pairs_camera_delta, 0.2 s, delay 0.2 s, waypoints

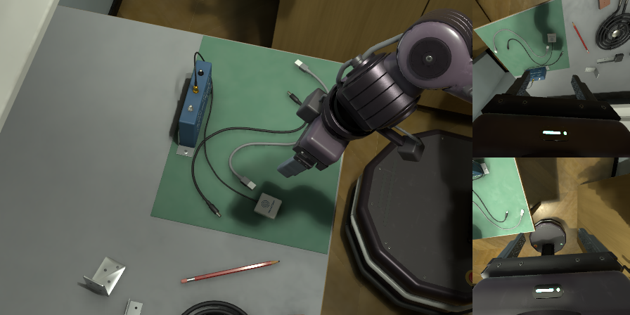R 189 -433 1126, -6 46 88, 26 -85 46, 110. L 94 -20 872, -31 25 92, -53 76 -38, 85. Camera 1834, 6 -46 -88

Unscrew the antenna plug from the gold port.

R: position x=+0 y=+0 z=+0 rotation rx=+0.0 ry=-0.1 rz=+0.0 | L: position x=-5 y=+5 z=+13 rotation rx=+3.5 ry=-5.9 rz=+14.7 grip=-5
